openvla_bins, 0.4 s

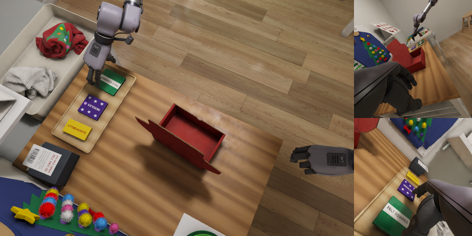R -277 -175 924, -10 29 95, -51 80 -30, 96, tips 15 -12 123, 26 105 124, 5 107 125, -11 40 66, -27 38 59. L 381 122 726, -11 31 94, 98 20 4, 31, tips 15 -23 125, 23 -70 125, 5 -70 125, -11 -40 66, -27 -38 59. Base. Camera 890, -3 -34 -94

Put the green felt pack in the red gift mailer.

131 138 160 128 128 128 255 128 128 128 128 128 128 128 128 128 128 128 128 128 128 128 128 128 128 128 128 128 84 128 128 128 128 128 128 128 128 128 128 128 128 128 128 128 128 128 128
